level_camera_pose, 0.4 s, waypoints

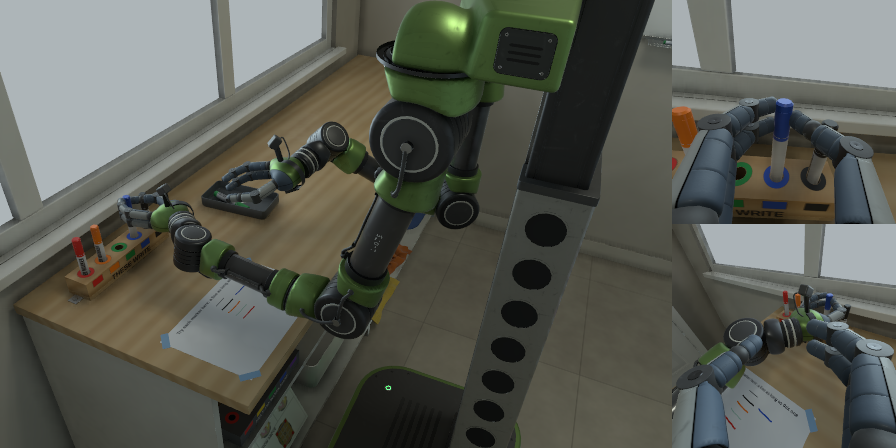R -191 602 973, -94 25 -23, -23 0 97, 44, tips 0 -31 145, 12 30 147, -12 30 147. L -437 686 1035, -91 0 42, 42 -1 91, 9, tips 0 12 143, 12 -14 147, -12 -14 147. Base. Camera 1583, 2 57 82, 100 -4 0
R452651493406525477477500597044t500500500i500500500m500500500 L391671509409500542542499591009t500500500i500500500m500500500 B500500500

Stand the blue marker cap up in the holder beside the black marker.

R452650493406525477477500597044i500499500m500499500 L391676509409500542542499591012t500503500i500497500m500498500
